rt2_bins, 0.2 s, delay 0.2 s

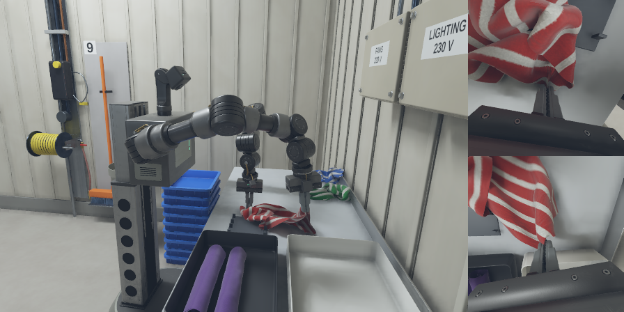R 662 -263 127, 14 1 -99, 95 28 13, 3. L 440 -35 14, 0 0 -100, -100 -3 0, 3. Base. Camera 580 -1249 558, -17 95 -25, 98 17 1

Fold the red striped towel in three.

0 127 128 133 128 128 128 245 129 129 135 128 128 128 250 128 128 128
